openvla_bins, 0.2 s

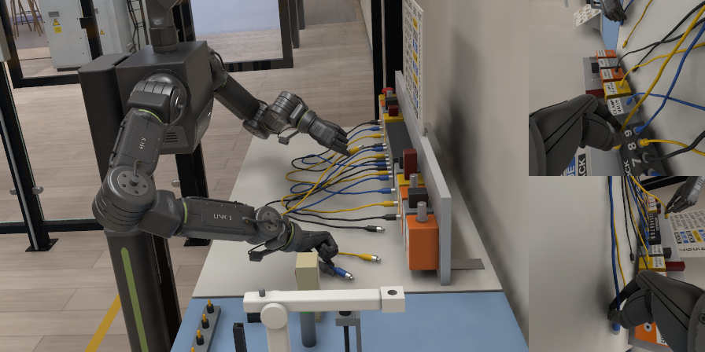R 147 204 1349, 64 77 -1, 50 -40 76, 0, tips 10 31 104, 14 42 105, 6 37 58, -8 35 51, -18 34 45. L 216 -63 1651, 78 46 43, -32 -30 90, 0, tips 11 -33 105, 13 -48 106, 6 -37 54, -8 -36 49, -18 -34 44. Base. Camera 721, -10 -92 -38

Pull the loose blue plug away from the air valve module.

128 128 128 128 128 128 57 128 124 128 127 132 127 129 127 130 128 127 131 128 128 129 128 128 128 128 128 128 0 128 128 128 128 128 128 128 128 128 128 128 128 128 128 128 128 128 128
